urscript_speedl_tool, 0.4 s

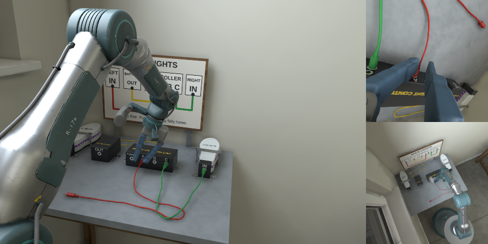R -139 452 856, -36 93 0, -93 -36 1, 19. Base. Camera 521, 2 34 94, 100 -6 0

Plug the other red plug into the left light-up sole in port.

speedl(in_tool([0.114, 0.141, 0.054, 0.01, 0.43, -1.10]), a=5)
rq_move(169)
set_base([0.000, 0.000, 0.000])
